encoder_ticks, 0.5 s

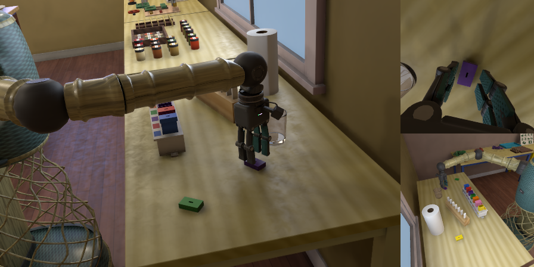R joints 98 46 78 72 97 87 -106, 903 -410 45, 0 0 -100, -76 -65 0, 44. Torso joints 554. Camera 802 -1383 604, -3 89 -45, 99 -2 -11
3167,2576,2940,2863,3151,3034,842,44,554

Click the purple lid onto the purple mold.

3151,2576,2933,2863,3147,3012,842,44,554
